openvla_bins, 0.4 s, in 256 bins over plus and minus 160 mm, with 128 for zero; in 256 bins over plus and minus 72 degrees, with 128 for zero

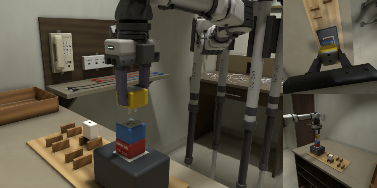R -18 6 506, -1 96 27, 71 -18 68, 49. Camera 368, 1 -96 -27

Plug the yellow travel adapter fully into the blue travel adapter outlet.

126 143 132 128 127 128 91
